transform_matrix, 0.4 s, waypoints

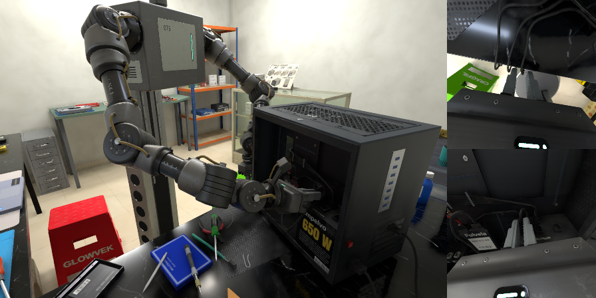R 683 -181 982, 63 74 -24, 78 -61 13, 10. L 393 111 781, 10 -4 -99, -37 -93 0, 20. Base. Camera 730 -763 1321, -45 82 -36, 88 47 -2
right matrix: 0.050 0.779 0.625 0.683 0.263 -0.614 0.744 -0.181 0.963 0.128 -0.236 0.982; gripper: 0.010
left matrix: 0.922 -0.374 0.096 0.393 -0.372 -0.927 -0.039 0.111 0.104 0.000 -0.995 0.781; gripper: 0.020
base: 0.000 0.000 0.000

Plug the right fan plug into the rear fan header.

right matrix: 0.081 0.784 0.615 0.684 0.108 -0.620 0.777 -0.186 0.991 0.004 -0.135 0.978; gripper: 0.000
left matrix: 0.922 -0.374 0.096 0.393 -0.372 -0.927 -0.040 0.111 0.104 0.001 -0.995 0.780
base: 0.000 0.000 0.001
